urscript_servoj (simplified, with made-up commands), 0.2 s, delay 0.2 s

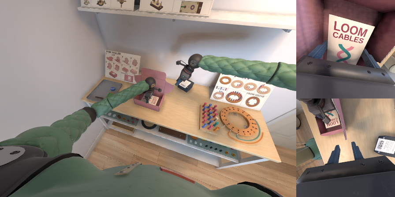R joints 85 46 -98 104 90 -60 -18, 780 -135 252, 7 33 -94, 97 -25 -2, 37. L joints 39 26 -56 93 45 -97 -53, 750 78 42, 0 0 -100, -97 24 0, 104. Torso joints 847. Head 8 50. Camera 142 8 800, 62 9 -78, 14 -99 0
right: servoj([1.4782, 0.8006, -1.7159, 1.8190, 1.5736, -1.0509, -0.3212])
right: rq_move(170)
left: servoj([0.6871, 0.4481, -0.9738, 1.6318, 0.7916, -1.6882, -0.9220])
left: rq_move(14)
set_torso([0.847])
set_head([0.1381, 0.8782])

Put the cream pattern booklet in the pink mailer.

right: servoj([1.4777, 0.8021, -1.7157, 1.8191, 1.5743, -1.0501, -0.3229])
left: servoj([0.6718, 0.4437, -0.9857, 1.6024, 0.7734, -1.6485, -0.9332])
left: rq_move(44)
